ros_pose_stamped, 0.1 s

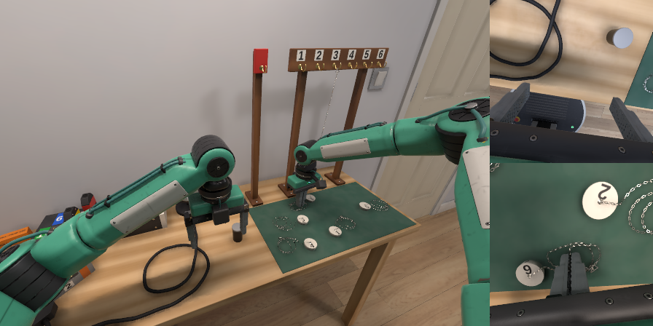R 640 -435 15, 0 0 -100, -12 99 0, 2. L 492 -97 132, 0 0 -100, 0 -100 0, 110. Camera 140 -34 527, 82 -30 -49, -34 -94 0
right_pose: {position: {x: 0.6399, y: -0.4345, z: 0.0152}, orientation: {x: -0.058, y: 0.998, z: 0.002, w: 0.001}}
right_gripper: {position: 0.0024}
left_pose: {position: {x: 0.4916, y: -0.0973, z: 0.1322}, orientation: {x: -1.000, y: -0.001, z: 0.001, w: 0.002}}
left_gripper: {position: 0.1100}

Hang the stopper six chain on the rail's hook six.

right_pose: {position: {x: 0.6452, y: -0.4217, z: 0.0546}, orientation: {x: -0.071, y: 0.997, z: 0.003, w: 0.001}}
right_gripper: {position: 0.0049}
left_pose: {position: {x: 0.4920, y: -0.0968, z: 0.1322}, orientation: {x: -1.000, y: -0.001, z: 0.001, w: 0.001}}
